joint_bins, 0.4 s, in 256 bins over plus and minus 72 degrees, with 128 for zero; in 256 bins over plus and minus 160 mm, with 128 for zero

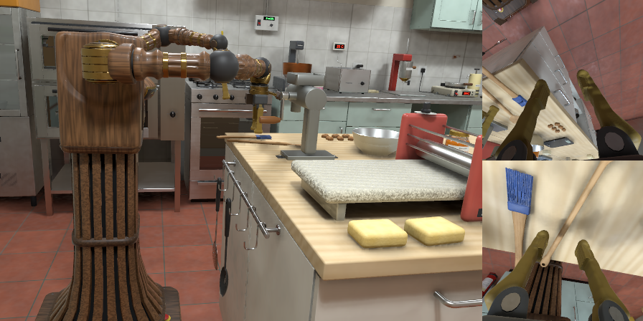R joints 92 10 87 71 93 87 62, 534 -21 919, 0 1 -100, -3 -100 -1, 44. L joints 122 57 63 110 99 77 -141, 470 289 997, 17 -3 -98, 17 98 0, 46. Torso joints 366. Camera 176 -1443 1199, 20 94 -27, 98 -20 5

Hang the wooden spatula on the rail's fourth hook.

123 127 125 125 125 123 126 113 128 128 128 128 128 128 128 118 128
